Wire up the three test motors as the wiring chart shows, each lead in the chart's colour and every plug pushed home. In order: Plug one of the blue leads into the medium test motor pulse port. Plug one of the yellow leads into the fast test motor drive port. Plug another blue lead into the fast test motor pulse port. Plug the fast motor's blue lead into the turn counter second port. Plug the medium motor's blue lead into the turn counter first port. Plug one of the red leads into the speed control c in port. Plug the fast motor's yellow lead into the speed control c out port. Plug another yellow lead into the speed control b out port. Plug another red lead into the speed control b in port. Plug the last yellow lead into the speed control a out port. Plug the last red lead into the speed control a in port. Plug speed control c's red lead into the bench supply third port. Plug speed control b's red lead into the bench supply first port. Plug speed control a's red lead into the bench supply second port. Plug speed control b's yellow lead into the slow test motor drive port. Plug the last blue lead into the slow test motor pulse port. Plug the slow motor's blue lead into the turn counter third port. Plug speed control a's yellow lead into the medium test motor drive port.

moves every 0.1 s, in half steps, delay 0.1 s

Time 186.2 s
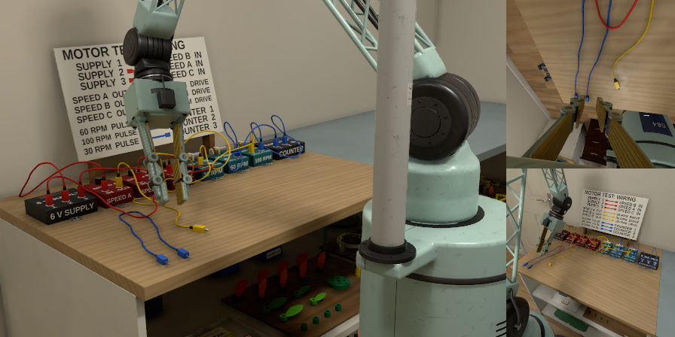C516 R456598547522580444584514552030e489427568

R502536445475488472500
R508540463478490471500
R509540475480494471500
R509532488484496478500
R508522493489498485500
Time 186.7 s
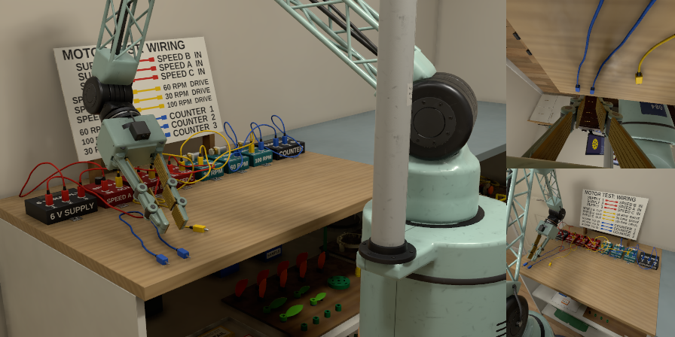C516 R457606534547560435580502560030e464450569

R505510495
hold
hold
hold
R503506497
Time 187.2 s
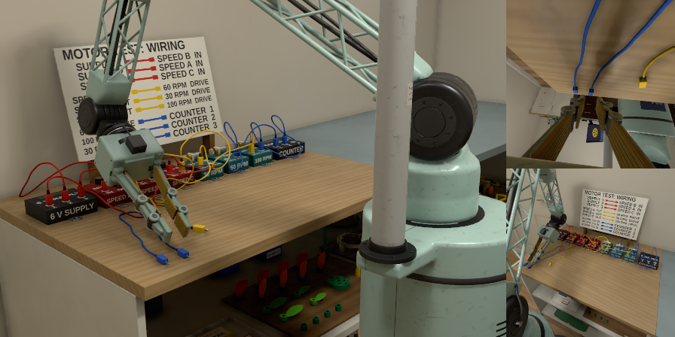C516 R458609533552553433579500561030e459457571

R504514491
R507524487
R509526486
R509522488
R506516489500502500500
